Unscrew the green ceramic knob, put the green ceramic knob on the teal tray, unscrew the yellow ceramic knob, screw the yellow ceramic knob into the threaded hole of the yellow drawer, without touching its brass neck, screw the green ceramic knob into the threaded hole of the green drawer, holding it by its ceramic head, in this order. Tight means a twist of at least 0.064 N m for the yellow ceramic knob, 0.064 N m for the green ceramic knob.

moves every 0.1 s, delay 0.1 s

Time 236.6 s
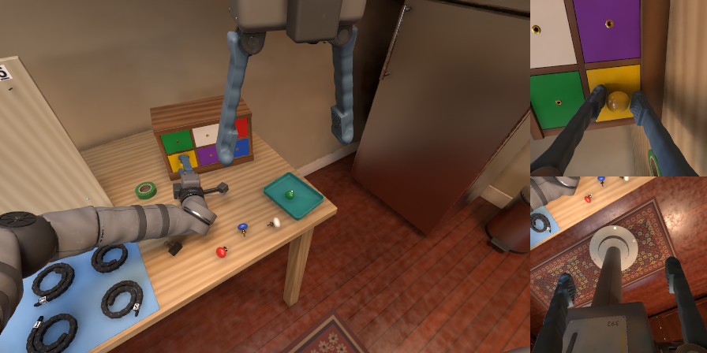C544 R507546307500600500596500527124e587503317 L434640407464512593482596480034e408585299

L501499500509497478500
L501500500516494458500
L500501499521493444500
L500500499523492440500
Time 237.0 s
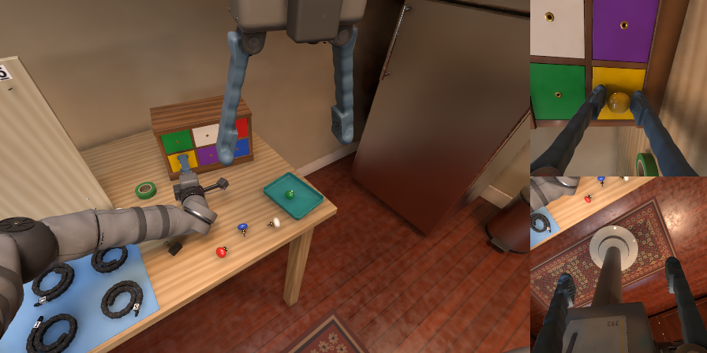C544 R507546307500600500596500526124e587503317 L435640407463513592515599492034e406591296

L500500499524492439500e495524484
L500500499524492439500e497524485
L501500499525492438500e499524484
L500500499524492438500
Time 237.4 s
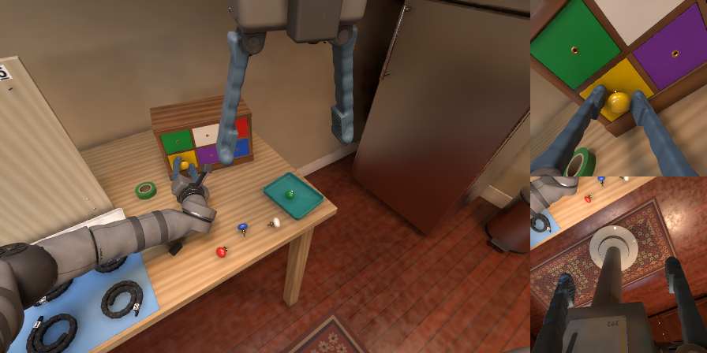C544 R507546307500600500596500527124e587503317 L435639407464514592573566519034e405597291

L500500499524492439500
L500500499524492439500
L500500499524492439500e507524483
L500500499524492439500e508523484
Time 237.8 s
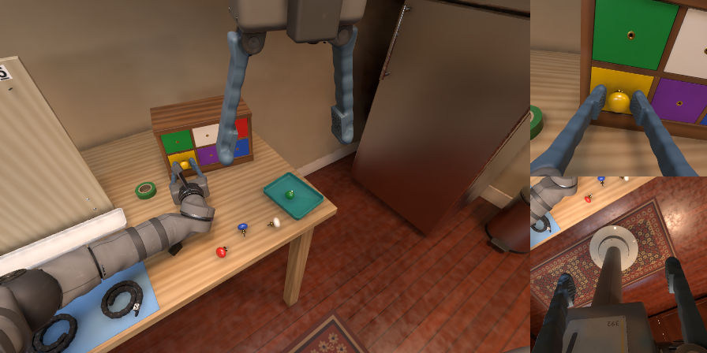C544 R507546307500600500596500527124e587503317 L435639406465514593592489537034e406607285

L500500499524492439500e510522484
L501500499524492439500e513523483
L501500499524492439500e515523484
L500500499522492442500e515521485
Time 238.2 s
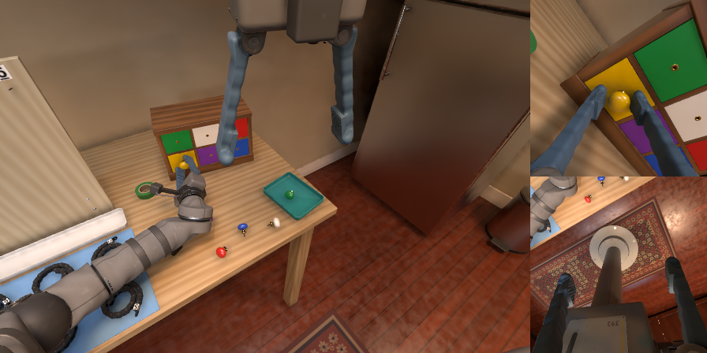C544 R507546307500600500596500527124e587503317 L435639406466513593551419530034e409615279

L500501499516494460500
L500500500508497480500
hold
L500499500500500500484
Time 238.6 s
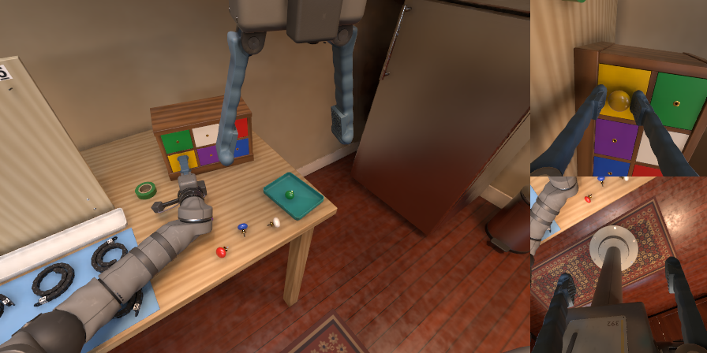C544 R507546307500600500596500526124e587503317 L435640406466513593498401513034e414621275

hold
L500500500
hold
hold
